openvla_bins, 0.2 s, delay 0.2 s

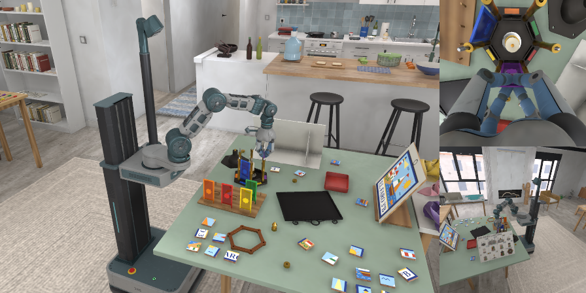R 237 39 1779, -1 88 48, 76 -30 57, 6, tips 0 -13 156, 12 0 157, 0 13 157, -12 0 157. Base. Camera 1801, 0 -89 -45

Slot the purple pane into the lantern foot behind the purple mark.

128 128 128 128 128 128 0 128 128 128 128 128 128 128 128 128 128 128 128 128 128 128
